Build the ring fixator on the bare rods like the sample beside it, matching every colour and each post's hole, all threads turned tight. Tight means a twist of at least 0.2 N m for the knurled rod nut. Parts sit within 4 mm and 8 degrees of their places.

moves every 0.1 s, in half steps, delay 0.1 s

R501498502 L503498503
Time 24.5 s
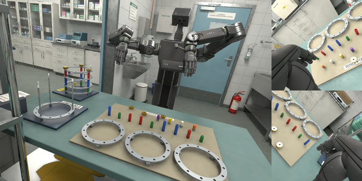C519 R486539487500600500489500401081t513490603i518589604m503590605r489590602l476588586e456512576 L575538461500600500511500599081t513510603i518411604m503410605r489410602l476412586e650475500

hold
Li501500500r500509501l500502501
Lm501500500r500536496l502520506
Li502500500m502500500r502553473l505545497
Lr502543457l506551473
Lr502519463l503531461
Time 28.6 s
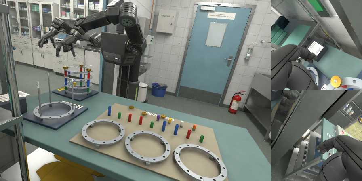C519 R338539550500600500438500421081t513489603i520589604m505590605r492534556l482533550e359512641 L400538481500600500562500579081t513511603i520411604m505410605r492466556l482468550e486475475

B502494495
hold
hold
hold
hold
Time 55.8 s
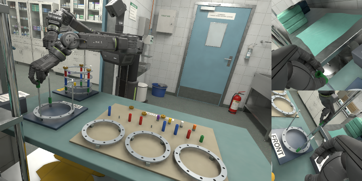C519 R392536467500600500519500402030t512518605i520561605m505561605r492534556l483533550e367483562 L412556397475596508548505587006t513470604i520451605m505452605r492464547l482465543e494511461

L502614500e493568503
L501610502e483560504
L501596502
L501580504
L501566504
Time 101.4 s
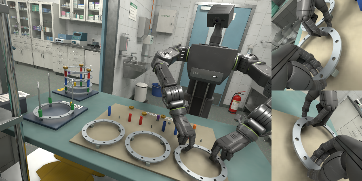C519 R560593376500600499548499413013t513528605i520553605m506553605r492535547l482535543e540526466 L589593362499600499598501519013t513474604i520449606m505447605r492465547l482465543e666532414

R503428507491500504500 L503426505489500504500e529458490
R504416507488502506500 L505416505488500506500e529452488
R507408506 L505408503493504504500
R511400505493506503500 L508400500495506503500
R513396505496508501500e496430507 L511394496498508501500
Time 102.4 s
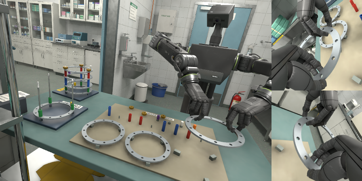C519 R564557376496600492541495409013t513528605i520553606m505553605r491536547l482535543e536499471 L592557360495600492599505511013t513473604i520449606m505447605r492465547l482465543e674514412

R573424496500512500500 L565424484500514500500
R594450491500512500500 L585450479500512500500
R607474488500512500500 L600474478500512500500
R612492487500512500500 L606492477500512500500
R614500487498510500500 L608502478500510500500e549506503
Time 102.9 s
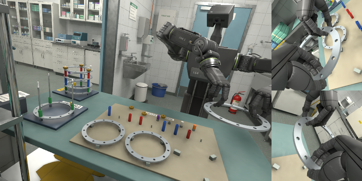C519 R580545374495600493533495406013t513528605i520553606m505553605r491536547l482535543e548490467 L607545356495600493600506503013t513473604i520449606m505447605r492465547l482465543e683511412

R614504487498510500500e578510463 L608504478500510500500
R611506489498508500500e575524462 L603504479500510500500
R606506487500508500500e570538465 L599504480500510500500
R589504490498508500500e561538469 L584504484
R567504493e547536476 L564504490500506498500
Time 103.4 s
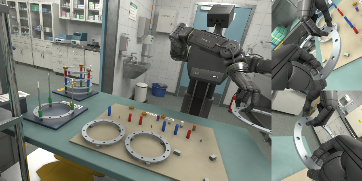C519 R601546371494600493528495404013t513528605i520553606m505553605r491536547l482535543e560492462 L626546351494600493600506496013t513473604i520449606m505447605r492465547l482465543e691512413

R544502498498504500500e532526485 L540502495
hold
R507498504
L501498504
hold
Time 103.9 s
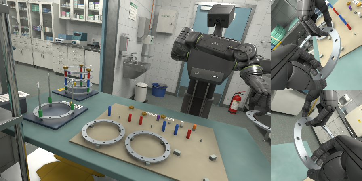C519 R610547370494600493525495403013t513528605i520553606m505553605r491536547l482535543e566496459 L634547349494600493600505493013t513473604i520449606m505447605r492465547l482465543e693513414

Li498509497r500499500
hold
Rt502515495i498491497 B501494499
B502484496
B504473494
B505463491
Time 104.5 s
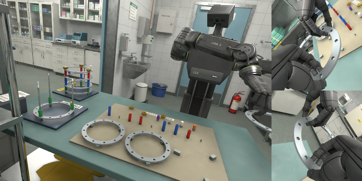C519 R606547371494600493525495403013t513528605i520553605m505553605r491536547l482535543e558496461 L630547350494600494600506493013t512473604i519449606m505447605r492464547l482465543e686512415

B506453489
B507445487
B508440486
B508437485
B508435484
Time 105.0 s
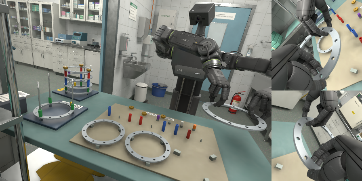C519 R570547381494600493520494402013t513528605i520553605m505553605r491536547l482535543e527496474 L594547359494600494599505488013t512473604i519449606m505447605r492464547l482465543e651513422

B508434484
B508436485
B507441486
B507447487
B506455489
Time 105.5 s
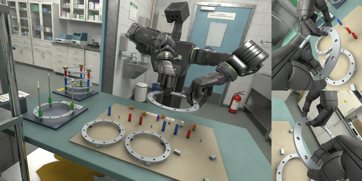C519 R532547394494600493515494401013t513528605i520553605m505553605r491536547l482535543e498496487 L555546371494600494598505483013t512473604i519449606m505447605r492464547l482465543e620513429

B505464492
B503474494
B502485496
B501493498
L506498501500500502500 B502492498
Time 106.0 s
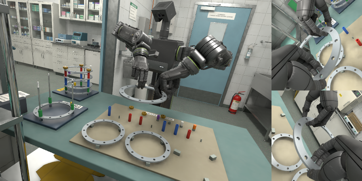C519 R511547403494600493512494401013t513528605i520553605m505553605r491536547l482535543e480496497 L533546379494600494598505480013t512473604i519449606m505447605r492464547l482465543e600513435

L504500501 B505483496
B508471493
B511460491
B513451489
B515445487
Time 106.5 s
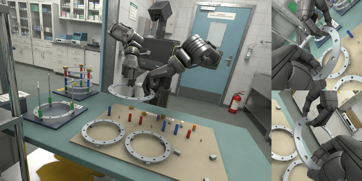C519 R494547407493600494510494401013t513528605i520553605m505553605r491536547l482535543e460496504 L515547383493600494597506478013t512473604i519449606m505447605r492464547l482465543e579513439

B515441486
B516438485
B517436485
B517437485
B516440486
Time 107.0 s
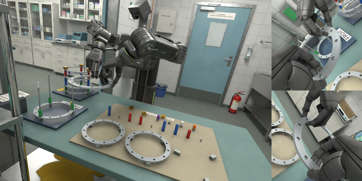C519 R454547422493600494504494400013t513528605i520553605m505553605r491536547l482535543e425496520 L473547397493600495596506473013t512473604i519449606m505447605r492464547l482465543e540513448

B514445487
B513451488
Rt501514495 B511459490
B508469493
Lt501488496m500507497 B505479495
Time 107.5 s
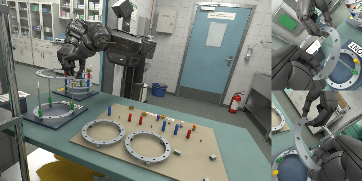C519 R421547435493600494500494400013t512528605i520553605m505553605r491536547l482535543e400496533 L439546409493600495595505468013t512473604i519449606m505447605r492464547l482465543e512513457

B503490497
hold
hold
hold
hold
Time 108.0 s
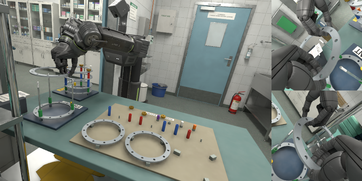C519 R417547437493600495499494400013t512528604i520553605m505553605r491536547l482535543e397496535 L435547411492600495594506468013t512474604i519449606m505447605r492464547l482465543e508513458

hold
hold
hold
hold
hold
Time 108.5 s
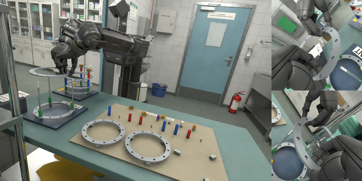C519 R417547437493600495499494400013t512528604i520553605m505553605r491536547l482535543e397496535 L435547411492600495594506468013t512474604i519449606m505448605r492464547l482465543e508513458

hold
hold
R499502504 L499500504
R501506502 L501504502
R502512500e499524494 L502510500
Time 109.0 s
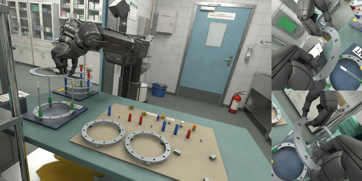C519 R417547437493600495499494400013t512528604i520553605m505553605r491536547l482535543e397496534 L435547411492600495594506468013t512474604i519449606m505448605r492464547l482465543e508513458

R502516500e499526494 L502516500
R500518500498500501500e496532493 L500518500498500501500
R500518500e497530493 L500518500
R500518502e497530493 L501518502
R500518502e499528494 L501518502
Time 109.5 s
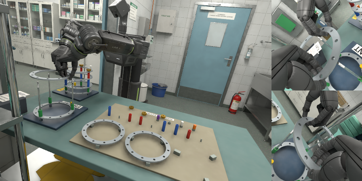C519 R417550436492600494499494400013t512528604i520553605m505553605r491536547l482535543e396501534 L435550410492600494594506468013t512474604i519449605m505448605r492464547l482465543e508515458

R500520502e499528496 L501518502
R499518504e497530495 L501518502
R499518504 L501516504
R501514504 L501514504
R501510504 L501510504
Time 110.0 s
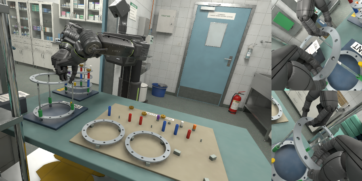C519 R417555436492599494499494400013t512528604i520553605m505553605r491536547l482535543e395506533 L435554410492600494594506468013t512474604i519449605m505448605r492464547l482465543e509516458

L501504504
hold
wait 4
R497496505 L499496506
hold
hold
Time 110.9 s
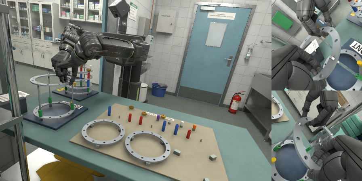C519 R417556436492599494499494400013t512528604i520553605m505553605r491536547l482535543e395506533 L435556410492600494594506468013t512474604i519449605m505448605r492464547l482465543e509517458

R499498506 L499498506
hold
hold
hold
R499506504e500520498 L499506504
R499518504e501526496 L499516504
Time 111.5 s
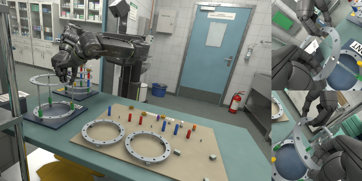C519 R417556436492599494499494400013t512528604i520553605m505553605r491536547l482535543e395506533 L435556410492599494594506468013t512474604i519450605m505448605r492464547l482465543e509517458

R499538504e499546496 L499538504
R501556504e499562496 L501556504
R501572506e499580498 L501572504e492524500
R501582504t501508498m499494498e502582499 L501580504e489538502
R499584504t500501500i500496498m500499500e509584498 L501584504
